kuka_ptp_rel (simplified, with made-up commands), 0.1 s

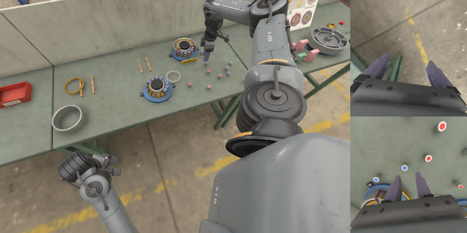R joints 77 95 -103 55 -69 16 39, 205 -806 85, 0 1 -100, -24 97 1, 36. L joints 22 -10 -36 91 12 -115 26, 461 -36 85, 0 0 -100, 0 100 0, 94. Torso joints 444. Base. Head -73 64. Camera 177 -59 736, 12 -42 -90, -96 -29 0

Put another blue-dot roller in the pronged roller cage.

R: PTP_REL {A1 -0.78, A2 -0.36, A3 -1.07, A4 -0.41, A5 1.71, A6 1.10, A7 0.11}
